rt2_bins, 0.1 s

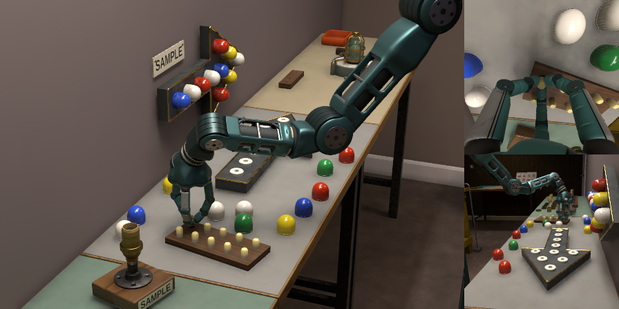R 544 243 41, 0 0 -100, -92 40 0, 9, tips 0 -13 152, 11 6 152, -11 6 152. Base. Camera -32 1691 887, 29 -87 -41, -95 -31 0

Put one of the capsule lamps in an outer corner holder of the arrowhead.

0 126 121 133 128 128 125 204 128 125 131 131 130 133 125 130 133 128 128 128
